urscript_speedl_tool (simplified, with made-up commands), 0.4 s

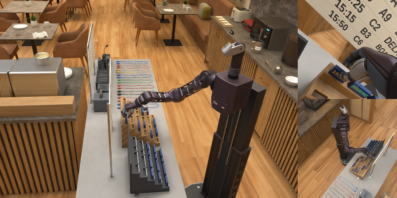R -110 1121 1516, -27 96 -3, -96 -27 -11, 20, tips 13 23 105, 20 55 105, 5 56 106, -8 34 55, -18 33 50. Base. Camera 1379, 2 54 84, 100 -4 0

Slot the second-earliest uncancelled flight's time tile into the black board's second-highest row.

speedl(in_tool([-0.002, -0.011, 0.036, 0.00, 0.00, 0.00]), a=5)
rq_move(191)
set_thumb([0.000, 0.000, 0.000])
set_index([0.000, 0.000, 0.000])
set_middle([0.000, 0.000, 0.000])
set_ring([0.000, 0.000, 0.000])
set_little([0.000, 0.000, 0.000])
set_base([0.000, 0.000, 0.000])
